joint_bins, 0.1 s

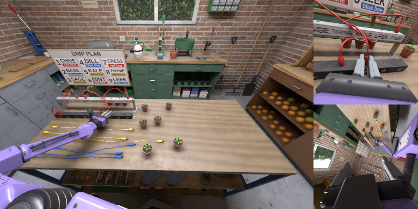R joints 153 83 94 88 98 131 -97, 307 -369 561, 37 78 -50, -89 14 -44, 94. L joints 100 97 48 108 -62 24 133, 544 491 55, 97 1 -25, 1 -100 0, 13. Torso joints 704. Base. Head 15 42. Camera 127 19 607, 72 19 -67, 26 -97 0

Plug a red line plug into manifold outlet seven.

128 129 128 128 128 129 127 255 128 129 129 130 130 127 125 0 128 128 128 128 128 128
